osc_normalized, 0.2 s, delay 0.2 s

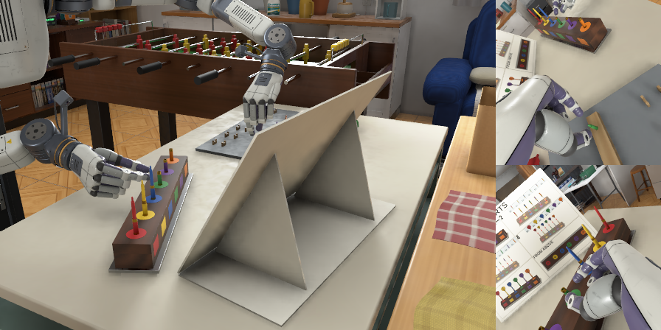R 424 110 80, 62 73 -28, 76 -65 0, 7, tips 15 31 124, 15 63 126, 6 44 74, -10 40 66, -21 39 60. L 414 470 71, 0 -1 -100, -20 98 -1, 10, tips 15 -29 124, 15 -65 125, 7 -43 74, -10 -41 66, -21 -39 59. Base. Camera 1098 -397 448, -58 71 -40, 78 63 0

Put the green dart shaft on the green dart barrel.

[0.000, 0.000, 0.000, 0.000, 0.000, 0.000, 0.83, 0.000, 0.000, 0.000, 0.000, 0.000, 0.000, 0.000, 0.000, 0.000, 0.000, 0.000, 0.000, 0.000, 0.000, 0.000, 0.004, 0.005, -0.032, 0.000, 0.000, 0.000, 0.79, 0.000, 0.000, 0.000, 0.000, 0.000, 0.000, 0.000, 0.000, 0.000, 0.000, 0.000, 0.000, 0.000, 0.000, 0.000, 0.000, 0.000, 0.000]
